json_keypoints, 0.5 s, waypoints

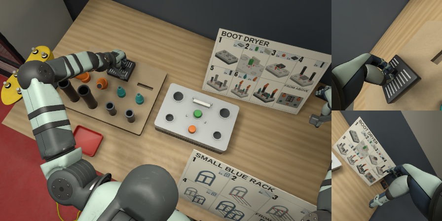R 563 -317 374, 0 0 -100, 98 22 0, 81, tips 13 -10 103, 18 89 104, 3 90 105, -11 90 102. L 567 391 64, 1 0 -100, -100 -7 -1, 7, tips 13 -30 104, 20 -49 105, 5 -49 105, -8 -34 52. Base. Camera 106 -39 1124, 32 15 -94, 44 -90 1
{"right": {"points": [562.9, -317.1, 494.3, 514.1, -328.1, 374.2, 612.3, -306.2, 374.4], "thumb": [12.5, -10.3, 103.3], "index": [17.8, 89.0, 104.3], "middle": [3.3, 89.6, 105.3], "ring": [-10.6, 89.9, 102.2]}, "left": {"points": [565.7, 391.6, 184.3, 553.4, 390.1, 64.2, 580.2, 392.0, 64.5], "thumb": [12.8, -29.5, 104.1], "index": [19.8, -48.9, 105.1], "middle": [5.0, -49.0, 104.8], "ring": [-8.2, -34.1, 51.6]}, "base": [0.0, 0.0, 0.000]}

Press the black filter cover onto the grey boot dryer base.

{"left": {"points": [565.3, 387.6, 213.1, 556.3, 386.4, 93.0, 576.3, 387.5, 93.2], "thumb": [14.8, -47.9, 97.0], "index": [18.5, -39.1, 101.3], "middle": [4.5, -40.2, 100.6], "ring": [-8.2, -34.1, 48.3]}, "base": [-0.1, 0.1, 0.000]}
